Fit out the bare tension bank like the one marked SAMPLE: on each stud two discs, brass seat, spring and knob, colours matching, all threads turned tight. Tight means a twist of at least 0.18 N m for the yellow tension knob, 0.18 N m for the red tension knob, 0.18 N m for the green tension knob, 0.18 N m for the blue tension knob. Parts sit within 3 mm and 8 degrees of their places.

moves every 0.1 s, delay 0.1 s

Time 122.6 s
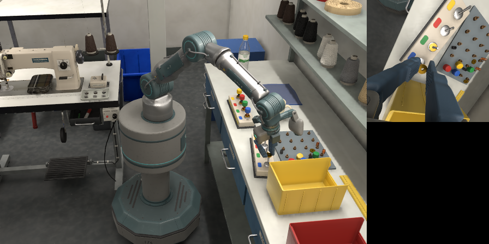C534 R592740540516596521592478531018e521650595

R499499501
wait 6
R500500502
R501502503
R501503502
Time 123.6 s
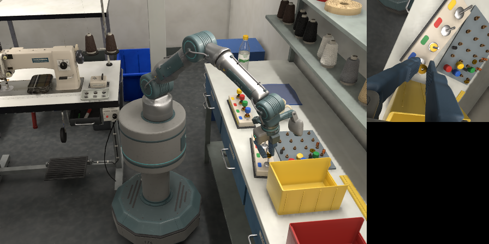C534 R592741540516596521592478531018e522651595

R500503501
hold
hold
hold
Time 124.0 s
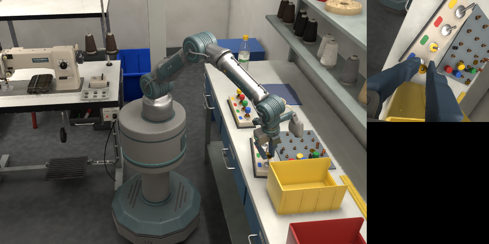C534 R593742541516596521592478531018e522651595

R499502501
R499507501
R500512501
R500515501
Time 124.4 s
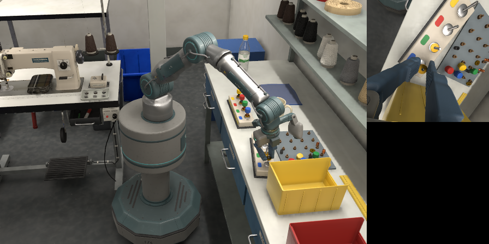C534 R593745541516596521592478531018e523652594

R499513501
R499509501500500500510
R499503501500500500509
hold
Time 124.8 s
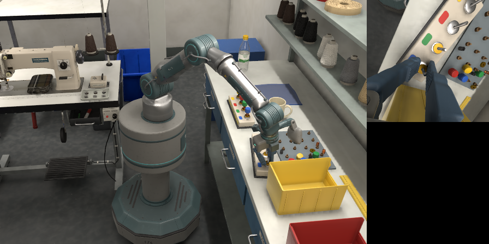C534 R593750541516596521593478531028e523653593

hold
hold
R500498502
R501498502
hold
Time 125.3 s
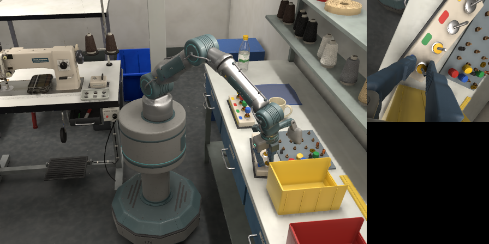C534 R593750541516596521593478531027e524653593

hold
hold
R499493501
R499487501
R500478501
